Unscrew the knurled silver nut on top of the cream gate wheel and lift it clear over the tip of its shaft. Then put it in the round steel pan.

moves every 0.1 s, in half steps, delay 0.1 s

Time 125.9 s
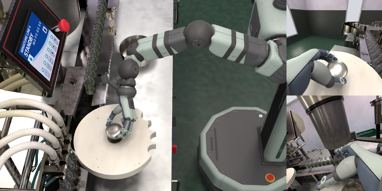C552 R499751567471536411405502532081t513490603i518589604m503590605r489590602e591729647 L471783432441564452437500577045t511490604i520430605m505434605r492464547e541731484

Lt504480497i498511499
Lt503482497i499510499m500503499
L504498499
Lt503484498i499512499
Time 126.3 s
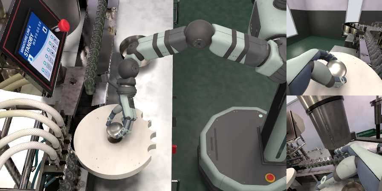C552 R499751567471536411405502532081t513490603i518589604m503590605r489590602e591729647 L471782432441564451437500577044t512489604i520430605m505435605r492464547e541730484

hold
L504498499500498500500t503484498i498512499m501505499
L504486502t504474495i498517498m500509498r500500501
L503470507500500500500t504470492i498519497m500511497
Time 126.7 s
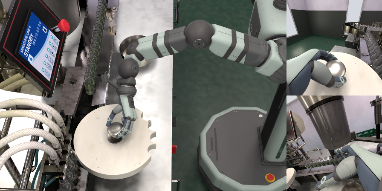C552 R499751567471536411405502532081t513490603i518589604m503590605r489590602e591729647 L471782432441564451436500577043t512488604i520430605m505435605r492464547e541731485

L509460527500502500500t504469492i498520497m500512497e512480524
L513462551500506500500
L516474574500520500500r500500499
L519488593499538498500
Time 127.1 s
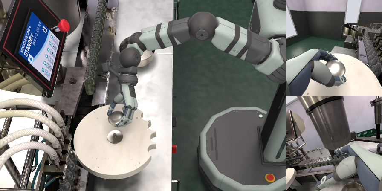C552 R499751567471536411405502532081t513490603i518589604m503590605r489590602e591729647 L472775440439564453439500579040t512487604i520431605m505436605r492464548e544726489

L520500602500548497500
L522508603500550497500
L520514602500550497500
L519518600500550497500
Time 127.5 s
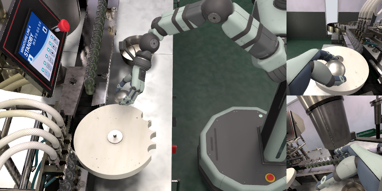C552 R499751567471536411405502532081t513490603i518589604m503590605r489590602e591729647 L476776464428565477471502596041t512487605i520431605m505436605r492464547e554711492

L518518599502548499500
L518518599502548499500
L517520597500550497500e510490502
L516522600500550497500e502496496
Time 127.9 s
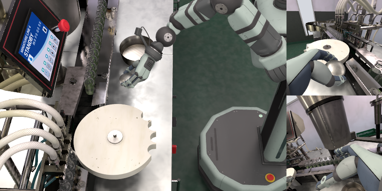C552 R499751567471536411405503532081t513490603i518589604m503590605r489590602e591729647 L479780487425566504508502600041t512487605i520431605m505436605r492464547e560706496

L515522598500548497500
L515524596500548497500
L515526598500550497500
L515528598502550499500
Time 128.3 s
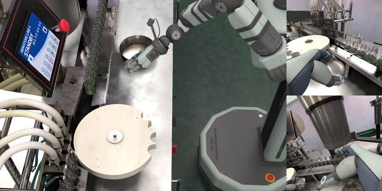C552 R499752567471536411405503532081t513490603i518589604m503590605r489590602e591729647 L483786510433568531544502590041t512487605i520431605m505436605r492464547e561705497

L515530596502550499500e483516498
L514532597500550497500e472524484
L511532596500550497500e470528485
L511536594500550497500e475528497
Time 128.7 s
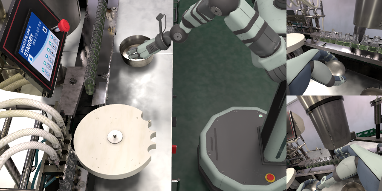C552 R499752567471536411405503532081t513490603i518589604m503590605r489590602e591729647 L486793533450569553574501568041t512487605i520431605m505436605r492464547e558708496

L511540594502550499500
L513542592502548499500
L512538575500542497500
L509532552499532498500e474536500
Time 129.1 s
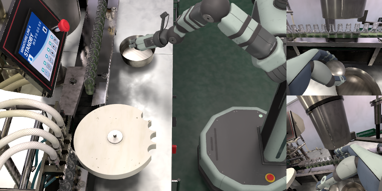C552 R499751567471536411405502532081t513490603i518589604m503590605r489590602e591729647 L489803554473569567593500537041t512487605i520431605m505436605r492464547e553715497

L504518527500518500500e481526495
hold
hold
hold
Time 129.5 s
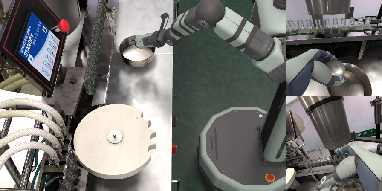C552 R499752567471536411405503532081t513490603i518589604m503590605r489590602e591729647 L490806559481570569597500526041t512487605i520431605m505436605r492464547e549720497

hold
hold
L502498496
L501500494
hold
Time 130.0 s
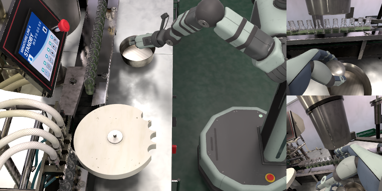C552 R499752567471536411405503532081t513490603i518589604m503590605r489590602e591729647 L490807559481570569596500526041t512487605i520431605m505436605r492464547e549720497

hold
hold
L499512514e487524503
L494528533e476548509
L491550546e471570515
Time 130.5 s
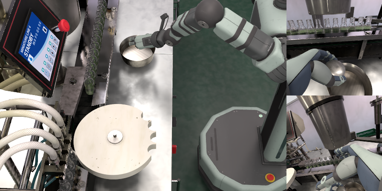C552 R499751567471536411405502532081t513490603i518589604m503590605r489590602e591729647 L489808560481569569596500526041t512487605i520431605m505436605r492464547e548722497

L489564550e466592509
L491574543e471600508
L491576530e479598509
L497562518e491574508
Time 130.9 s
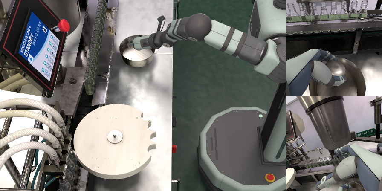C552 R499752568471536411405503532081t513490603i518589604m503590605r489590602e591729647 L487822570481570569596500526041t512487605i520431605m505436605r492464547e542740500

L501546507
L503530503
L503518497e497526497
L503506497
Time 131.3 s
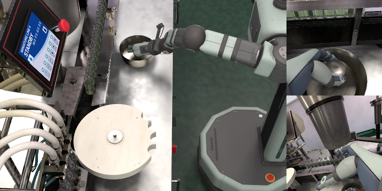C552 R499751567471536411405502532081t513490603i518589604m503590605r489590602e591729647 L486834573481570569596500527041t512487605i520431605m505436605r492464547e540752502

L503504497
hold
L503502497
L503504497t501477495i498515498m500508499
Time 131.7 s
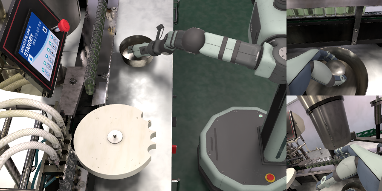C552 R499751567471536411405502532081t513490603i518589604m503590605r489590602e591729646 L486834573481569569596500527041t514487605i520431605m505436605r492464547e540754501

L503502497t500492499i499505500m500503500
Lt500501500i500499500m500499500
L504500499
hold
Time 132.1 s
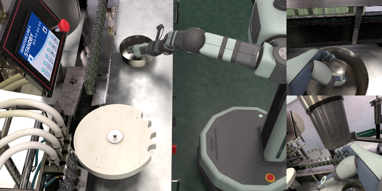C552 R499751567471536411405502532081t513490603i518589604m503590605r489590602e591729646 L486834573481570569596500527044t514489605i520429606m505435605r492464547e540754501

L503498500500498500500t499500500i500499500m500499500
L503496497t500503500i500497500m500497500
L503490495500500500500t499508500i500493500m500492500r500501502
L502482493500502500500t499510500i500490500m501487500r500502504
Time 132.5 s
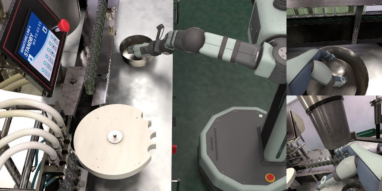C552 R499751567471536411405502532081t513490603i518589604m503590605r489590602e591729647 L486834573480570569596500527048t514491605i520427606m504433605r492464547e540754501

L504472489t499510500i500490500m501484500r500502506
L506462482501502502500t499507500m501485499r500502505
L509446470i500498500m501492499r500500505
L512430457i500501500m500501500
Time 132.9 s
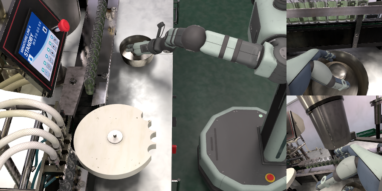C552 R499751567471536411405502532081t513490603i518589604m503590605r489590602e591729647 L487828570481569569597500526073t513502605i520416606m505415605r492467553e540748498

L515424449i500503500m500505501
L517426445
L518428442
L518434439
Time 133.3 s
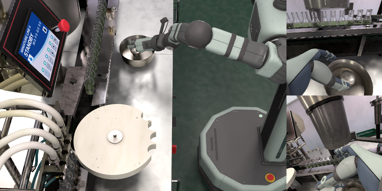C552 R499751567471536411405502532081t513490603i518589604m503590605r489590602e591729647 L490812559481569570597500526071t512503605i520419606m506419605r492466555e541734487

L516444446
L513458459
L508478478
L504494492
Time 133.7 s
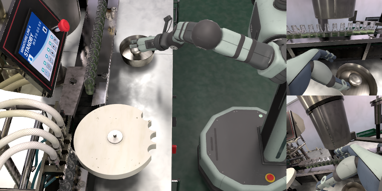C552 R499751567471536411405502532081t513490603i518589604m503590605r489590602e591729647 L492801549481569570597500526071t512503605i520419606m506419606r492466555e545722476

L502500499
hold
R503498497
hold
